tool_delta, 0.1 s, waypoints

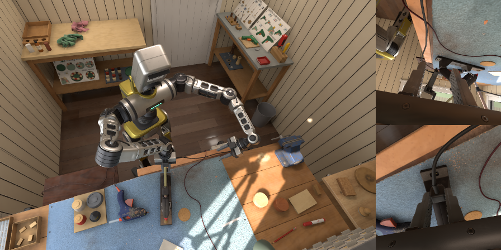R -34 1033 391, 4 97 -26, 100 -2 9, 23. L 274 990 478, -75 64 -16, 20 0 -98, 42. Base. Camera 2030, 7 83 56, 100 -9 0

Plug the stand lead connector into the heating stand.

R499497501501499500477 L500500500500500500500 B500500500
